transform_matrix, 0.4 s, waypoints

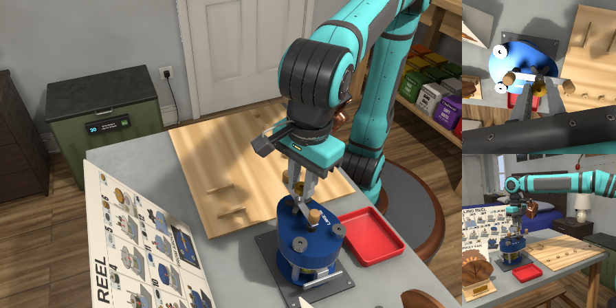R 505 334 1042, 0 0 -100, 37 -93 0, 23. Camera 750 708 1510, -22 -71 -66, -94 33 -4
matrix: 0.930 0.369 -0.005 0.505 0.369 -0.930 0.002 0.334 -0.004 -0.004 -1.000 1.042; gripper: 0.023

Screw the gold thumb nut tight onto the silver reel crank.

matrix: 0.930 0.369 -0.005 0.506 0.369 -0.930 0.002 0.334 -0.004 -0.004 -1.000 1.027; gripper: 0.013
